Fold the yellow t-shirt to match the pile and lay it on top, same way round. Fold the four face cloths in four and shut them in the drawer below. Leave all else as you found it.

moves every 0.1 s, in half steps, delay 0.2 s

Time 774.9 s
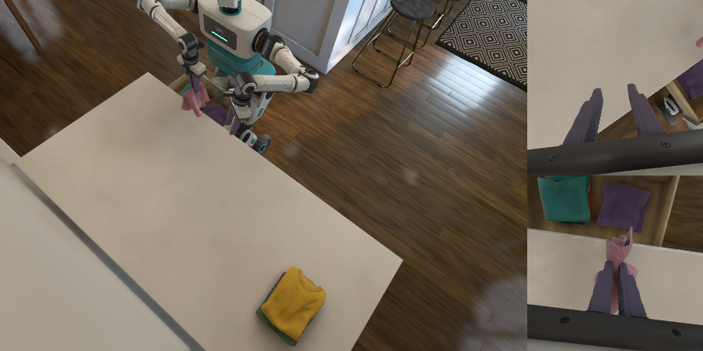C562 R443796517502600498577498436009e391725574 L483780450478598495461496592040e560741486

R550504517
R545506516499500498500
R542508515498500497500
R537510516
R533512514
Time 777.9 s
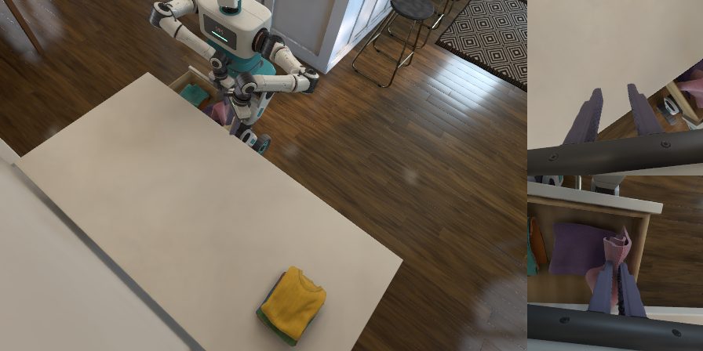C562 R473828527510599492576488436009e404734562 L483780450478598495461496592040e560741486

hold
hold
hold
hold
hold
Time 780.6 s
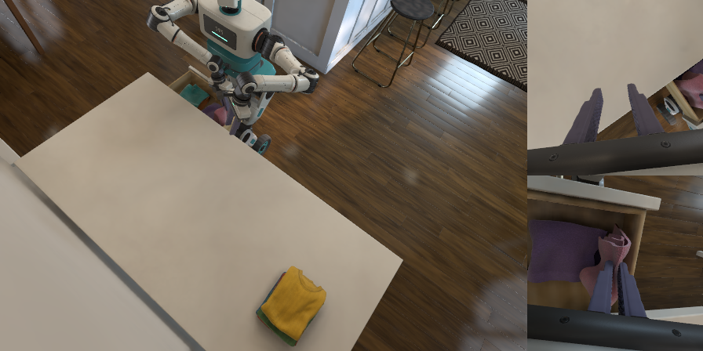C562 R475837525521596482574473438009e398739563 L483780450478598495461496592040e560741486

R480504513497500495500
R480504516498500497500
R478504517498500497500
R480502516497500495500
R480504516497500495500
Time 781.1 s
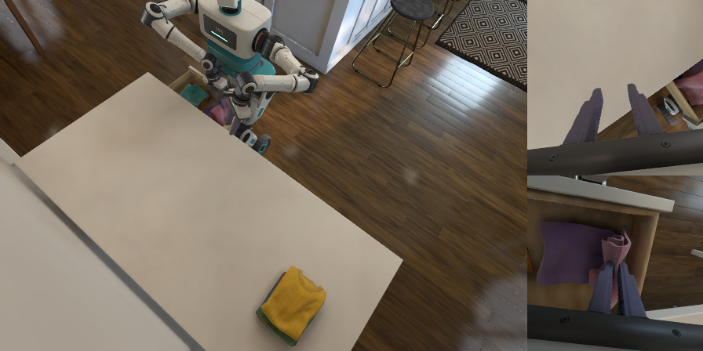C562 R469839530525595479573468439009e391738568 L483780450478598495461496592040e560741486

R480506516497500495500
R481506515497500495500
R481506515495500496500
R482508512
R483510511498500497500
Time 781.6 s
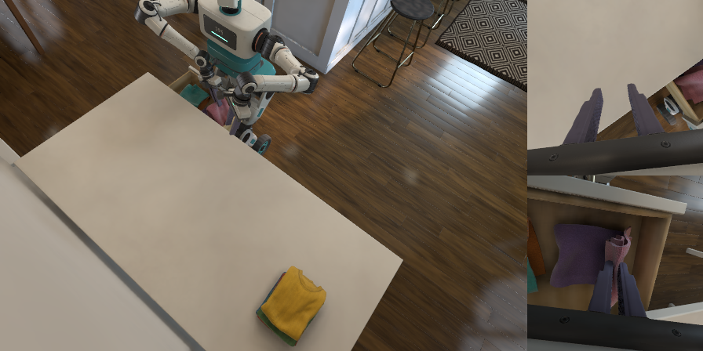C562 R464840534528593476571463440009e384739574 L483780450478598495461496592040e560741486

R485514513497500495500e480510516
R486514512496500493500
R486514512497500495500
R487516509497500495500
R488516511497500495500
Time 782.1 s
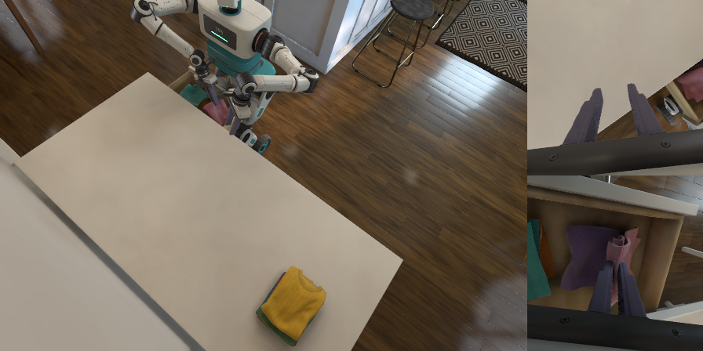C562 R459844537532591473570458442009e378742578 L483780450478598495461496592040e560741486

R488516511495500496500
R488518508
R490520507498500497500
R490520507
R492520506498500497500
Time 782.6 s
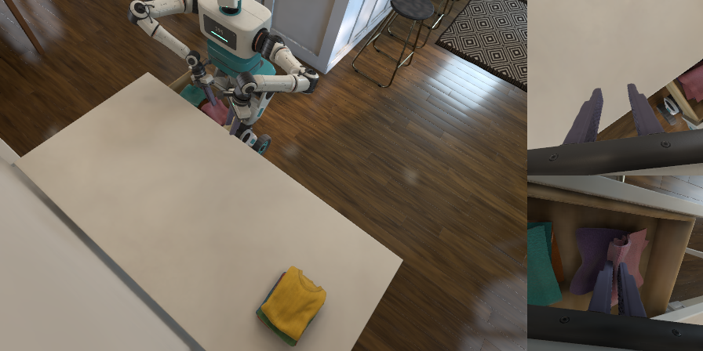C562 R456849540535589470568454443009e372749583 L483780450478598495461496592040e560741486

R492520506498500497500
R493520507498500497500
R493520507496502498500e491522511
R493518504496502498500e489518512
R495512503499500498500e492514510
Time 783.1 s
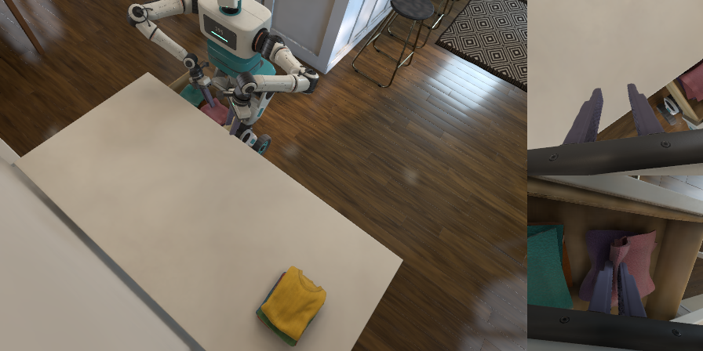C562 R454854541538587469567451444009e369755586 L483780450478598495461496592040e560741486

hold
hold
hold
hold
hold
